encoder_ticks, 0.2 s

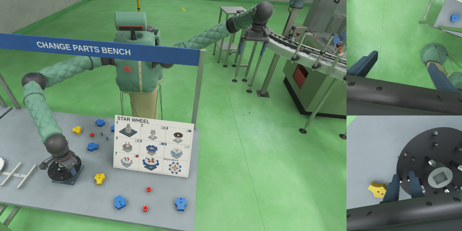R joints 96 29 -100 72 -82 84 69, 958 -161 84, 0 0 -100, -45 -89 0, 21. L joints 35 119 -11 98 119 -112 2, 418 739 514, 0 0 -100, 0 -100 0, 110. Torso joints 583. Base. Camera 1503 354 970, -75 -2 -66, -5 100 3
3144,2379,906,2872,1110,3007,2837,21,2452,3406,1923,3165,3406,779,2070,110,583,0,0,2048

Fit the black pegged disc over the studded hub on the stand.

3142,2379,905,2872,1108,3007,2837,0,2452,3406,1922,3165,3406,779,2070,110,583,0,0,2048
